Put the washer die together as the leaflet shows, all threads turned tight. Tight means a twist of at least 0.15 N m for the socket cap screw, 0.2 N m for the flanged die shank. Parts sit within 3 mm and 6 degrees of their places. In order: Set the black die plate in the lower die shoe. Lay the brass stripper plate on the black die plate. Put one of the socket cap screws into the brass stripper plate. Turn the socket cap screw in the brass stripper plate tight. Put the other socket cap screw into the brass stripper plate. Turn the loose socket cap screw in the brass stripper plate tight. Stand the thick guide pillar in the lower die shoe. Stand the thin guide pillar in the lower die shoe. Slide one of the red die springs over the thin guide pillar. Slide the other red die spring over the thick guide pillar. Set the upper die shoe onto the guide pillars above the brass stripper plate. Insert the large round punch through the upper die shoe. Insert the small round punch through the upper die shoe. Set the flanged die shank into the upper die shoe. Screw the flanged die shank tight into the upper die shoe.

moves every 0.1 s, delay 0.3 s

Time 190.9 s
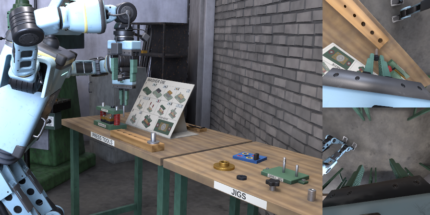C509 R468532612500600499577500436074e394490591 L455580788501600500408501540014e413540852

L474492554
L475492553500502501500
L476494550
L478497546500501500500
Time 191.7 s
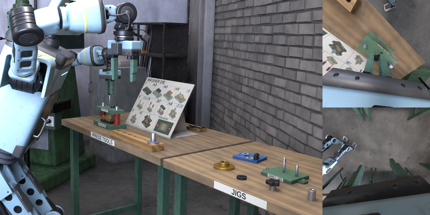C509 R468532612500600499577500436074e394490591 L432574834500600499410501544014e363534866

hold
hold
hold
hold
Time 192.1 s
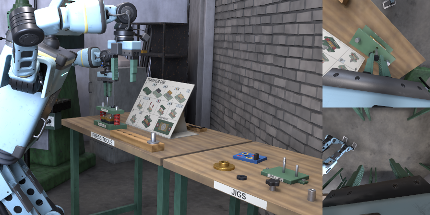C509 R468532612500600499577500436074e394490591 L430578839501600500410501544014e358534865

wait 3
L499501499
L498502499
L498503499
L498503499
L499504500
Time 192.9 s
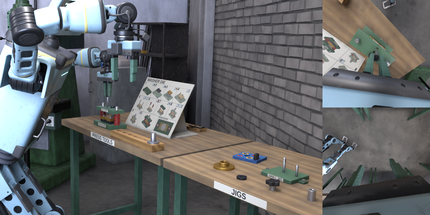C509 R468532612500600499577500436074e394490591 L430579839500600500410501544014e358534865

L500505500
L500505500
L500505500
L500505500
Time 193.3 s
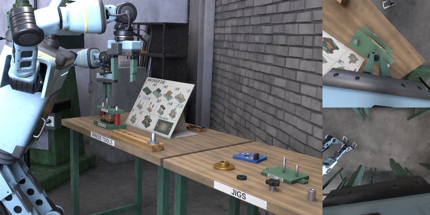C509 R468532612500600499577500436074e394490591 L429580839500600500410501544014e357534865

L500506500
L500506500
L500505500
L500505500
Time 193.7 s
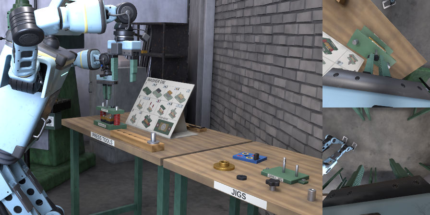C509 R468532612500600499577500436074e394490591 L429583839500600500410501544014e357534865

L500505500
L500505500
L500505500
L499505499
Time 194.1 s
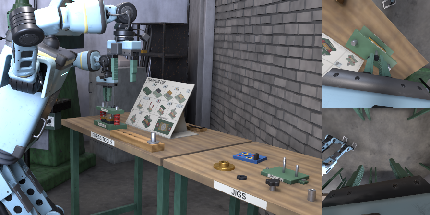C509 R468532612500600499577500436074e394490591 L429585839500600500410500544014e356534865

L500505499
L500506500
L500506500
L500505500
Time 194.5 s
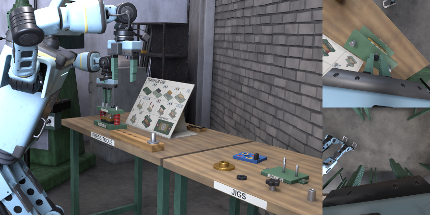C509 R468532612500600499577500436074e394490591 L429587839501600500410501544014e356534865

L500505500
L500505500
L500505500
L500505500
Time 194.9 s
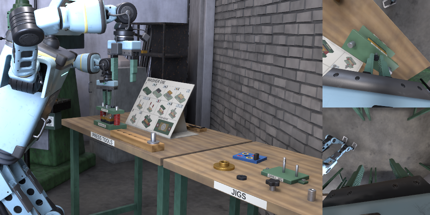C509 R468532612500600499577500436074e394490591 L429590839500600500410500544014e356534865

L500506500
L500506500
L500505499
L500505499
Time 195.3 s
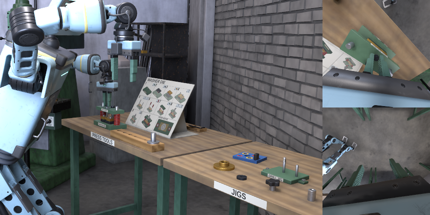C509 R468532612500600499577500436074e394490591 L429592839500600500410501544014e356534865

L500505499
hold
hold
hold
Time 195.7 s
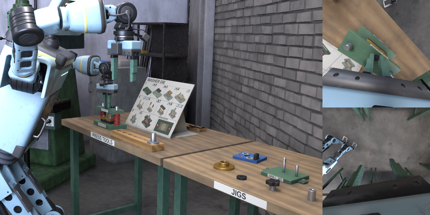C509 R468532612500600499577500436074e394490591 L429594839501600500410501544014e356534865

L500500500500500500500
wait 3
L500501500500500500510
hold
L500502499499500500500
hold
L500500500
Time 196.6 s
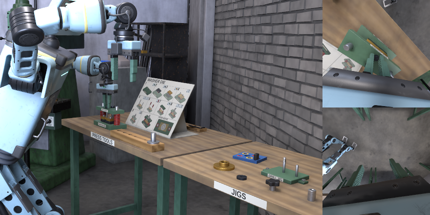C509 R468532612500600499577500436074e394490591 L429594839501600500410501544020e356534865

hold
L501494500
L501481499
L505473492
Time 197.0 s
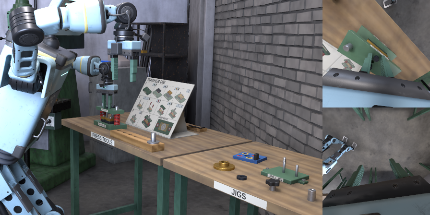C509 R468532612500600499577500436074e394490591 L429595838501600499410501544024e356534865

L513477477500499500500
L521487462500498501516
L527496452500497501500
L529502448500496500500
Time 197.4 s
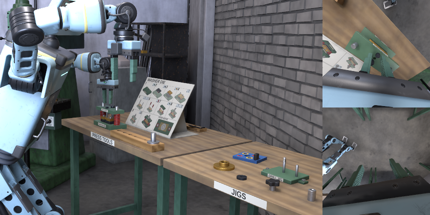C509 R468532612500600499577500436074e394490591 L431587836501600499410501544024e357534865

L530504446500496500500
L530505447500497500500e565510483
L530505446500497500500
L530504447500497499500
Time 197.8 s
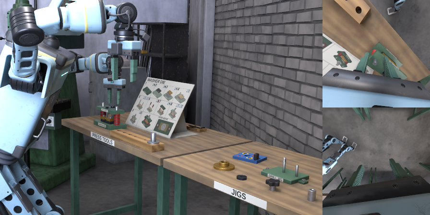C509 R468532612500600499577500436074e394490591 L442585815500600499408500539040e380538865

L530504446500496499500
L530504447500496500500
L530504447500497500500
L530505446500497500500e545502455
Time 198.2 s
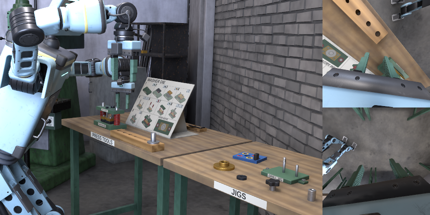C509 R468532612500600499577500436074e394490591 L456587791500600500406500535040e408543856

L530505446500497499500
L531504446500497499500
L530505446500496500500
L530504446499496499500
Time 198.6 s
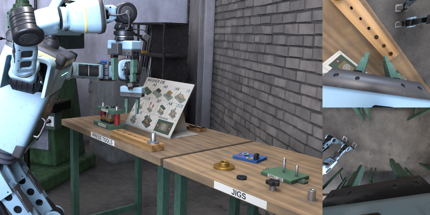C509 R468532612500600499577499436074e394490591 L468589768500600500405499530040e430546837

L529504447499497499500
L529504449500497500500
L528506451500497500500
L524510460500498499500
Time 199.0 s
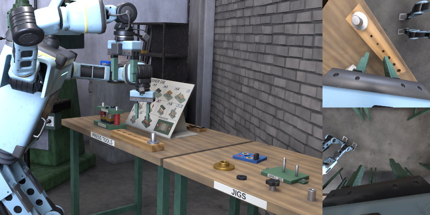C509 R468532612500600499577500436074e394490591 L481591744500600500403500524040e444546815

L516515475
L508517488499499499500
L503511496
L501503500
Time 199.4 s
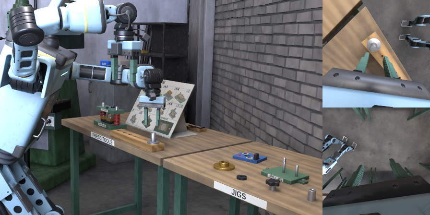C509 R468532611500600499577500436074e394490591 L492594725499600501402499521040e450546791

hold
hold
L500500500
hold
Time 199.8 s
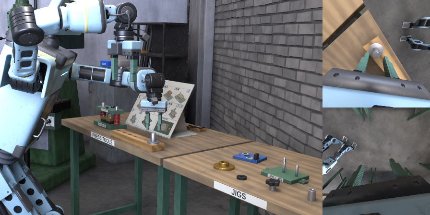C509 R468532612500600499577500436074e394490591 L493598723500600500402500520040e450548787

hold
L500511500
L500521500
L500524500
L501520500
L501513500
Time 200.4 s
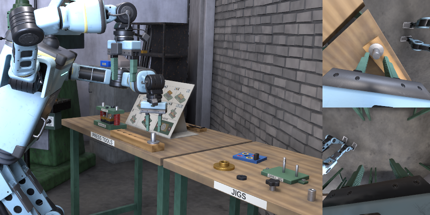C509 R468532612500600499577500436074e394490591 L493601723500600500402500520040e450549787

L500504500500500500460
hold
hold
hold
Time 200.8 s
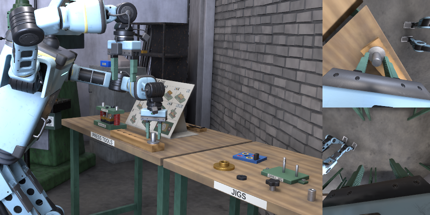C509 R468532612500600499577500436074e394490591 L494608723500600500402500520040e449553786

L500498500
L500486500
L500471502
L496461509500498500500
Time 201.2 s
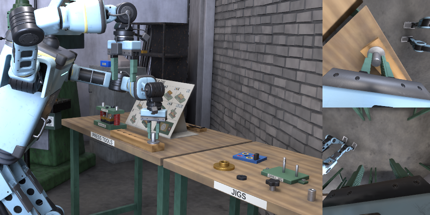C509 R468532612500600499577500436074e394490591 L494608723500600500402500520024e449553786

L491459518500495500500
L484468531500492500500
L479480543500489500500
L475487551500486500500e487497554
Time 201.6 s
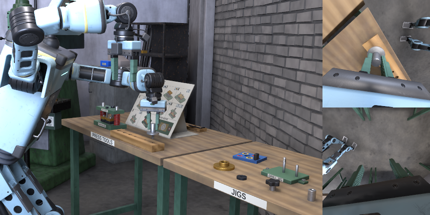C509 R468532611500600499577500436074e394490591 L492595725500600500402500518024e450548789

L473490554500486501500e482497555
L472491554500486501500e477498554
L472492554500486501500e473498552
L472492555501485501500
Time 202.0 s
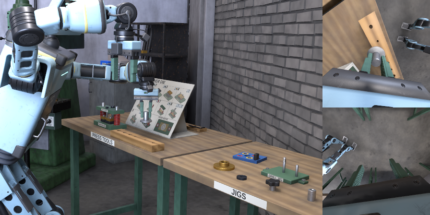C509 R468532612500600499577500436074e394490591 L483587744501600500400501500024e447545808

L472491555501485501500
L472491554500486500500
L473492552500487500500e458488542
L480494538501490500500e465469532
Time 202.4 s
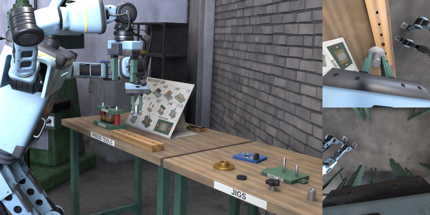C509 R468532612500600499577500436074e394490591 L471584768500600500402500479024e435544831

L488496523500493501500e475463520
L492497516500495501500e481469512
L493496515500496500500e482479510
L492496516500496500500e483486509
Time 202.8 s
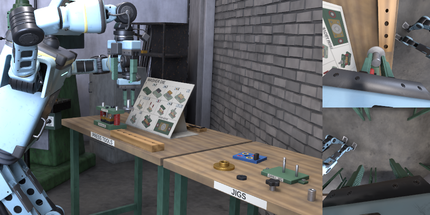C509 R468532612500600499577500436074e394490591 L461581787501600501407501463024e418538849

L492498516500496500500e484493509
L491497518500495500500e482496510
L484494531500492500500e468500517
L477491546500488500500
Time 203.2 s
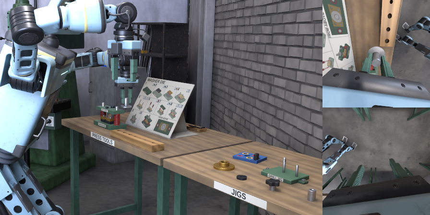C509 R468532612500600499577500436074e394489591 L458580794500600500410500457024e410528853

L472491553500486500500
L472491554500486500500
L473491553501486500500
L474492551501486500500
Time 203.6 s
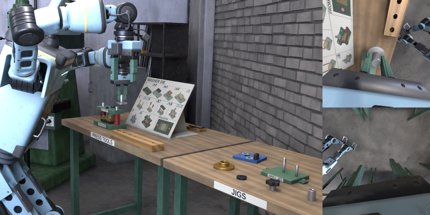C509 R468532611500600499577500436074e394490591 L450577809500600500417500444024e396528860

L476498548501487501500
L479507541500489501500
L487517525500494500500e476512498
L496522509501498500500e489508498
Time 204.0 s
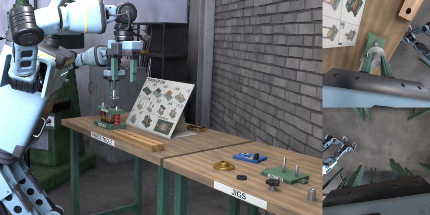C509 R468532612500600499577500436074e394490591 L438574832501600500430500428024e372535866

L500515501e497504499
L501504500
hold
hold
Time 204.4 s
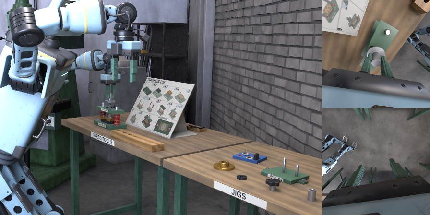C509 R468532612500600499577500436074e394490591 L433582841500600500436500423024e361540866

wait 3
L500500500
L499502500
L499503499
L499502499
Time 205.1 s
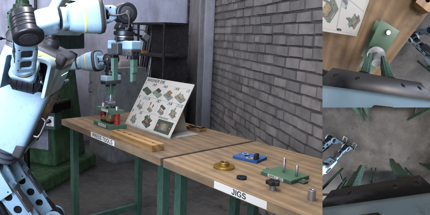C509 R468532612500600499577500436074e394490591 L434582841500600501436500423024e361540866

L499502500
L499503500
L499503500
L500503500
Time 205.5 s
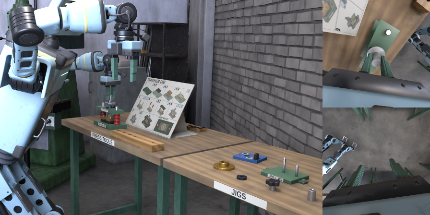C509 R468532612500600499577500436074e394490591 L433584841500600501436500423024e361540866

L500503500
L500503500
L500502500
hold
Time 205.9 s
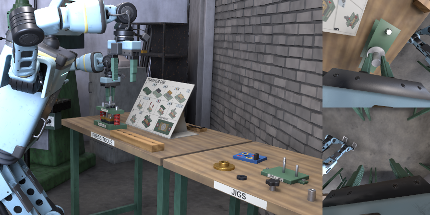C509 R468532612500600499577500436074e394490591 L433585841500600500436500423024e361540866

hold
L500499500
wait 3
L500500500500523500504
L500501499499547500500
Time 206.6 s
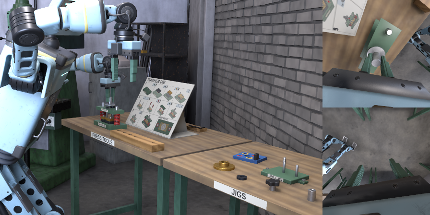C509 R468532612500600499577500436074e394490591 L433586841500600500436500423024e360540866

L500501500499556500500
L499501500499558500500
L499501500499559500500e499502499
L499501500499559501500
